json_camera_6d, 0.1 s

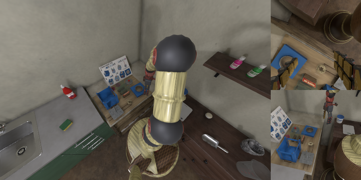R 115 -3 887, 1 59 81, -27 78 -57, 93. Base. Camera 1030, 0 -58 -81
{"arm": {"position": [0.115, -0.003, 0.887], "rotation": [0.961, 0.217, -0.168, -0.275, 0.776, -0.568], "gripper": 0.093}, "base": [0.000, 0.000, 0.000]}

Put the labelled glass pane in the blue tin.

{"arm": {"position": [0.069, -0.018, 0.915], "rotation": [0.997, 0.063, -0.045, -0.078, 0.808, -0.585], "gripper": 0.053}, "base": [0.000, 0.000, 0.000]}
